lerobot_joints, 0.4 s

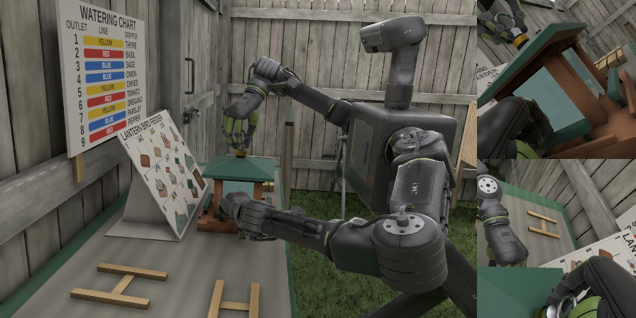R joints 114 33 -87 112 93 -65 36, 416 -3 1050, 2 1 -100, 66 75 2, 16, tips 14 30 124, 21 60 126, 3 62 125, -12 53 122, -28 56 109. L joints 63 65 -81 114 139 -24 -71, 420 98 868, 17 -55 -82, -25 78 -57, 25, tips 16 -19 107, 16 -75 107, 6 -43 74, -10 -40 66, -21 -39 60. Torso joints 330. Base. Camera 415 970 1271, 1 -97 -26, -100 -2 4
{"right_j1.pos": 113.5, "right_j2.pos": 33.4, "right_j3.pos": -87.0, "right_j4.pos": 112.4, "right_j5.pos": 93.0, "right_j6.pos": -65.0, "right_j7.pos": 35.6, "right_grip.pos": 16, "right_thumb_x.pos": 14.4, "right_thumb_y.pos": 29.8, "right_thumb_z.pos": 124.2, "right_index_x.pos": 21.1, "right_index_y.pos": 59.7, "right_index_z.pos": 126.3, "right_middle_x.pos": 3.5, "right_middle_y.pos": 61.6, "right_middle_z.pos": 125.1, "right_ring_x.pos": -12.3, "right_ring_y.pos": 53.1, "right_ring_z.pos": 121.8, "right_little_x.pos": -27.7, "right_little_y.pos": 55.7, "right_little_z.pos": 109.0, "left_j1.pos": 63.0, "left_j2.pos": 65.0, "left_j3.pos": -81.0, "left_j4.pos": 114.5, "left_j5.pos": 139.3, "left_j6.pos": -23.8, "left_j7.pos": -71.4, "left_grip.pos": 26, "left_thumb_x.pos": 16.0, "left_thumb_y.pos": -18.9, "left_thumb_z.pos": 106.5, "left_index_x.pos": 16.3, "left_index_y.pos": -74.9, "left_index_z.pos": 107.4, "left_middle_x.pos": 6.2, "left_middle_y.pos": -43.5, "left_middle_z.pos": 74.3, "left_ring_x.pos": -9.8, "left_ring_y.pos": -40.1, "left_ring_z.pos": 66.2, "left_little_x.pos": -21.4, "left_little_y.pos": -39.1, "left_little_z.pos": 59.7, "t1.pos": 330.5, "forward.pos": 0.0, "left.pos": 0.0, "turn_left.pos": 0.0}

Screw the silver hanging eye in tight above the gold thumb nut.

{"right_j1.pos": 124.7, "right_j2.pos": 21.1, "right_j3.pos": -95.1, "right_j4.pos": 112.8, "right_j5.pos": 85.2, "right_j6.pos": -83.7, "right_j7.pos": 90.1, "right_grip.pos": 1, "right_thumb_x.pos": 17.1, "right_thumb_y.pos": 46.6, "right_thumb_z.pos": 119.4, "right_index_x.pos": 20.3, "right_index_y.pos": 47.0, "right_index_z.pos": 122.0, "right_middle_x.pos": 3.9, "right_middle_y.pos": 57.1, "right_middle_z.pos": 123.2, "right_ring_x.pos": -12.3, "right_ring_y.pos": 53.1, "right_ring_z.pos": 121.8, "right_little_x.pos": -27.8, "right_little_y.pos": 55.6, "right_little_z.pos": 109.0, "left_j1.pos": 62.8, "left_j2.pos": 64.7, "left_j3.pos": -82.1, "left_j4.pos": 114.0, "left_j5.pos": 138.3, "left_j6.pos": -23.7, "left_j7.pos": -71.2, "left_grip.pos": 10, "left_thumb_x.pos": 16.0, "left_thumb_y.pos": -18.9, "left_thumb_z.pos": 106.5, "left_index_x.pos": 17.3, "left_index_y.pos": -65.6, "left_index_z.pos": 107.2, "left_middle_x.pos": 6.0, "left_middle_y.pos": -43.5, "left_middle_z.pos": 74.7, "left_ring_x.pos": -9.8, "left_ring_y.pos": -39.5, "left_ring_z.pos": 66.1, "left_little_x.pos": -21.2, "left_little_y.pos": -38.9, "left_little_z.pos": 60.2, "t1.pos": 329.8, "forward.pos": 0.0, "left.pos": -0.1, "turn_left.pos": 0.0}
